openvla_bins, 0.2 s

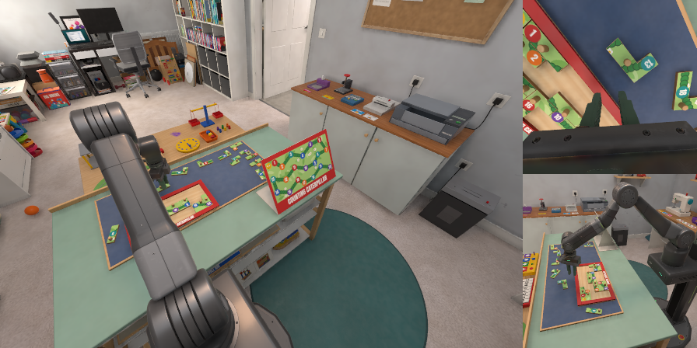R -463 49 963, -4 73 68, -10 -68 72, 25. Base. Head -38 44. Camera 1538, 0 -72 -69

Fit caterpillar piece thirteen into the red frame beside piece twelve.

105 122 140 129 129 123 59 128 128 128 128 128
